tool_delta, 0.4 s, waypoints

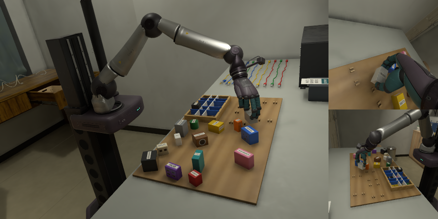R 266 444 869, 0 100 0, 13 0 -99, 46, tips 16 16 125, 21 78 126, 4 77 126, -10 40 66, -21 39 60. Base. Camera 1300, -7 40 92, 99 17 0

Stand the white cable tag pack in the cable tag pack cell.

R449401475501500438485t500510499i500495500m500496499r500500500l500500500 B500500500
